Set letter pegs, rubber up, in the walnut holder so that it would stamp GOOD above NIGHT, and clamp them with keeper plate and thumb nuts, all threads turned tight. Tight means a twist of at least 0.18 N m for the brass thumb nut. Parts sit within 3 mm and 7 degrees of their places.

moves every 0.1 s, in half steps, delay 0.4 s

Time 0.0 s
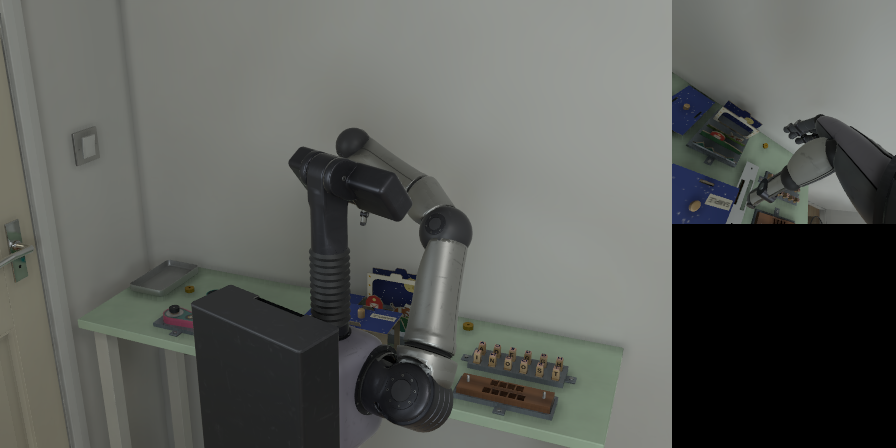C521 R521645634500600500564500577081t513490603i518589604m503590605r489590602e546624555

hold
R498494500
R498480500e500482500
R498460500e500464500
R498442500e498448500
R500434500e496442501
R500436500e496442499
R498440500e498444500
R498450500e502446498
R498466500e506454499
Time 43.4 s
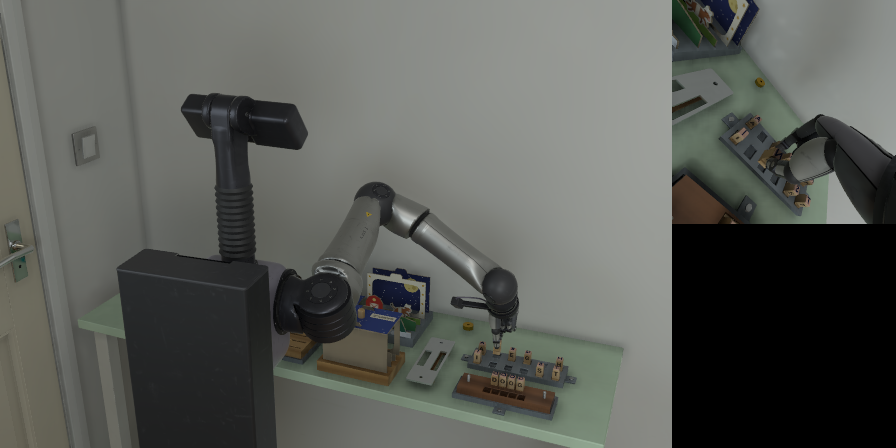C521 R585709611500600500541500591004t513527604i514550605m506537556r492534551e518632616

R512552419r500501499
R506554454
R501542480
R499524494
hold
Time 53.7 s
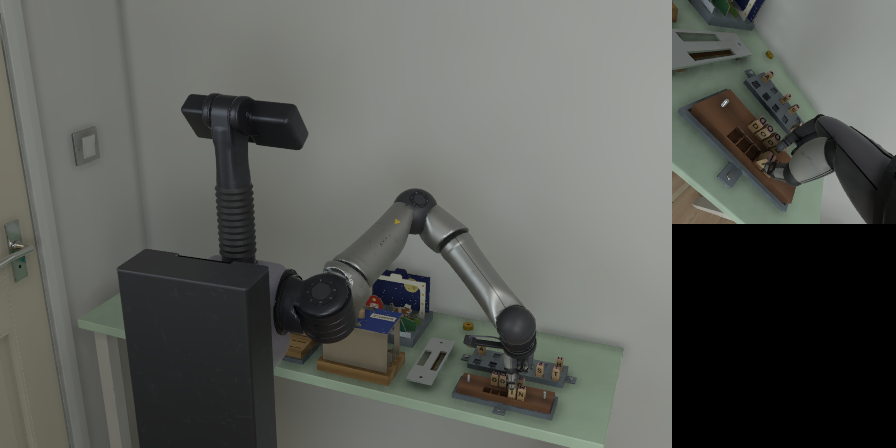C521 R587714581500600500541500591011t513523605i513556606m506536559r492534555e537632604

R550498620m500500502
R553498627e481528529
R553498625
R546502613
R534516584
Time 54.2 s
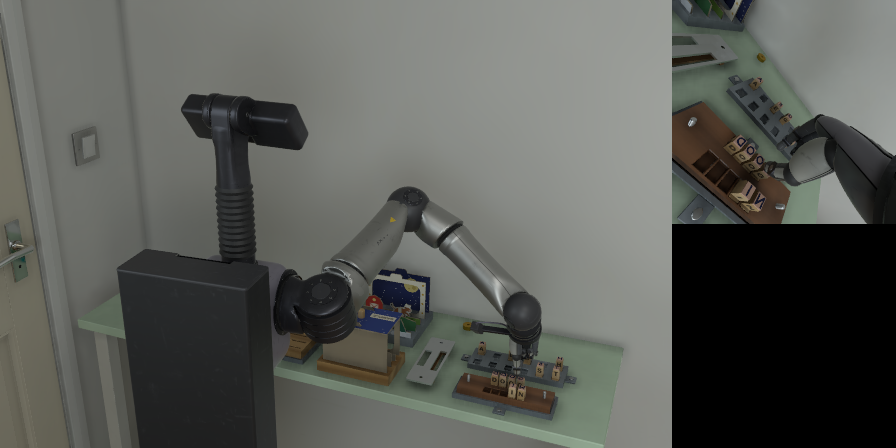C521 R593713593500600500541500591011t513523605i513556606m506536561r492534555e534631606

R519532552
R509540523
R502540509
R500528500
hold
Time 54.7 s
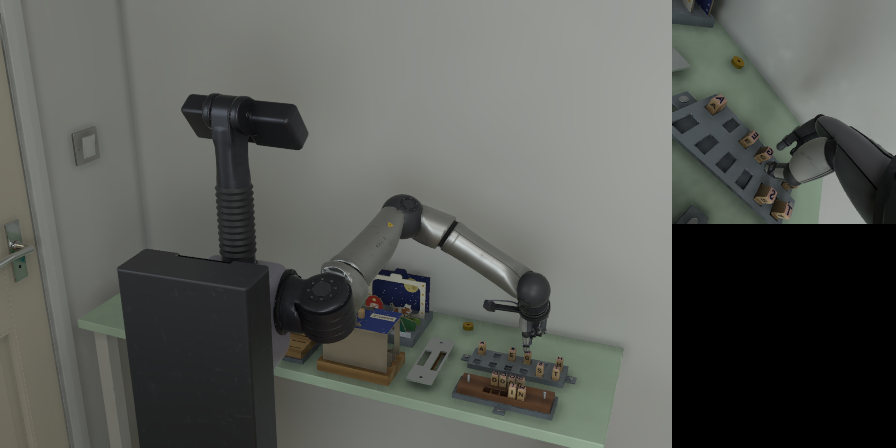C521 R602714616500600500541500591011t513523605i513556606m506536563r492534555e531637611

R498504500
hold
hold
hold
Rt500505500i501494500
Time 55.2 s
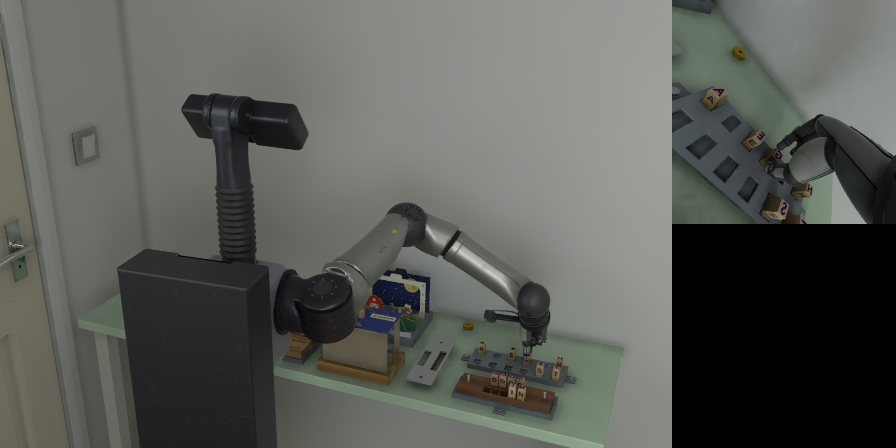C521 R603721618500600500541500591011t513523605i513556606m506536563r492534555e533642611

hold
Rt500505500i500493500
Rt500505500i500493500
Rt500503499i500496499
Rt501507498i502492497m500500498r500500498
R498488500t501508497m500500497
R496470499t501510497i502490497r500500497
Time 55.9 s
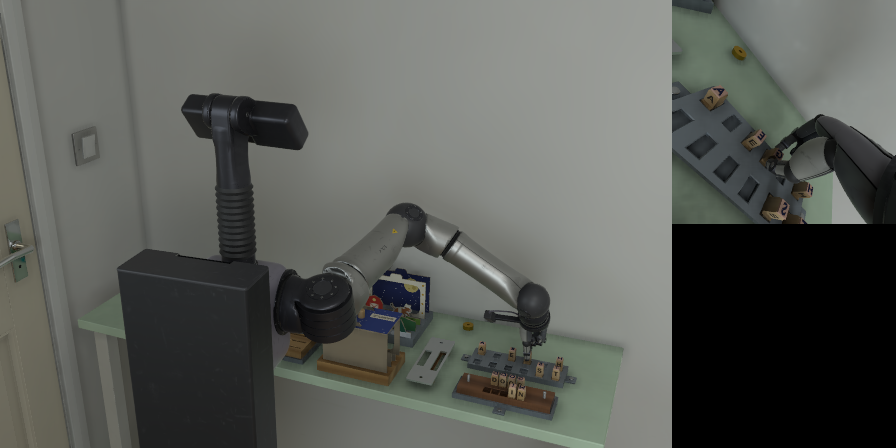C521 R603721618500600500541500591005t513527605i513551606m506536563r492534555e533642611

R491446488i501491497m500500497
R479428468m500500497r500500498
R462430440
R446450412m500500497r500500498
R437474391
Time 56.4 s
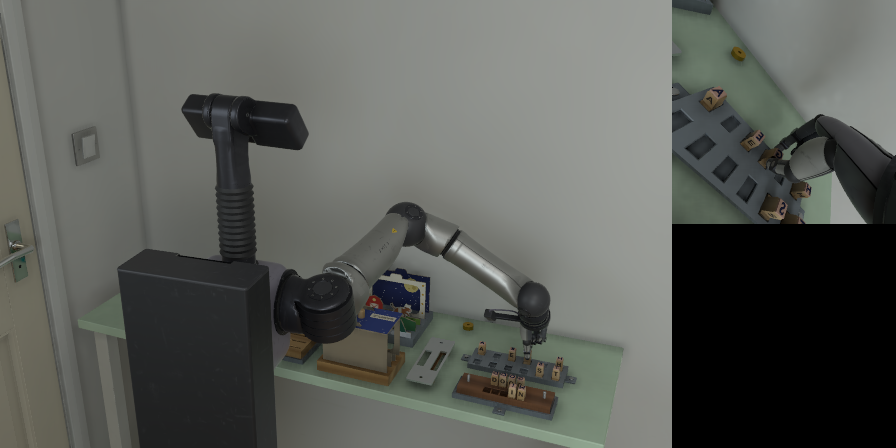C521 R603719618500600500541500591003t513528604i514550606m506536560r492534553e533641611

R431490382
R430496383t501509498m500501498r500501498e506478483
R431498388
R443508409
R461524438
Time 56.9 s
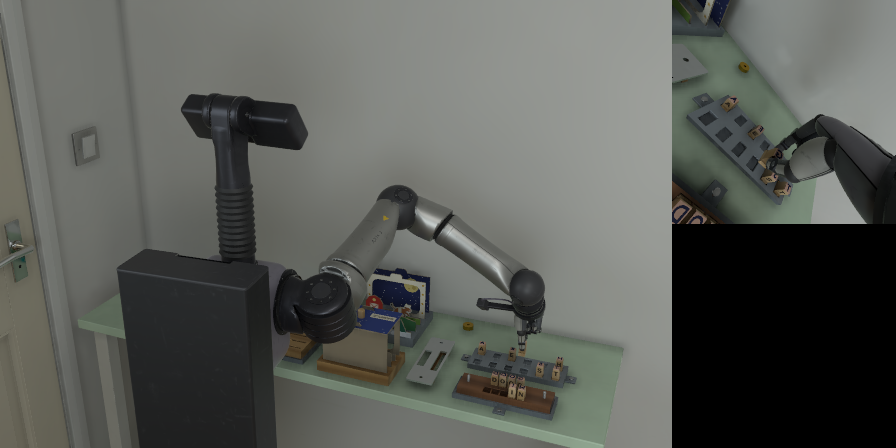C521 R596708605501600500541500591003t513528604i513549606m506537556r492534550e529631610

R477536466
R489542485
R495534495
hold
R498508500
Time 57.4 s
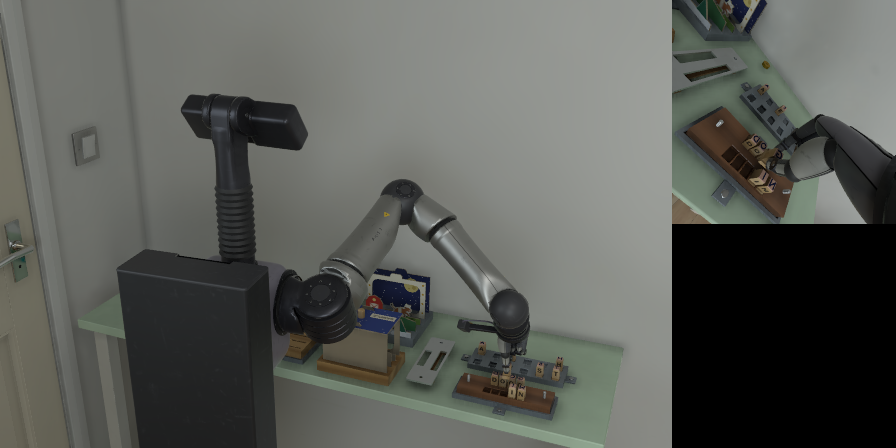C521 R584709585501600500541499591003t513527605i513549606m506538554r492535548e531628606

hold
hold
hold
R500500500500502500500
R500502500500504500500
